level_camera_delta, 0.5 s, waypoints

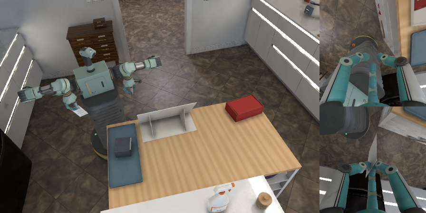R -722 1155 1134, 0 100 0, -2 0 -100, 0, tips 0 -14 143, 4 -2 145, -6 1 145. L -322 1194 1323, 0 100 0, 40 0 -92, 22, tips 0 19 147, 16 -9 147, -16 -9 146. Base. Camera 1370, -6 72 69, 100 8 0

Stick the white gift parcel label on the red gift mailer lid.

R500500500500501500505t500505498i485496491m515493490 L500500500500500500499t500500500i501499500m500499500 B517575496
